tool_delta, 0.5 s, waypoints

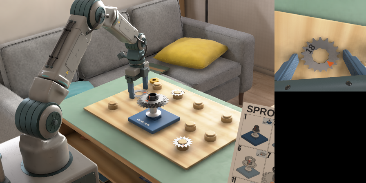R -46 828 1682, 0 100 1, 58 -1 81, 89. Base. Camera 850, -3 44 90, 100 6 0

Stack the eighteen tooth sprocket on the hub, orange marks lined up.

R499500501499501499466 B500500500
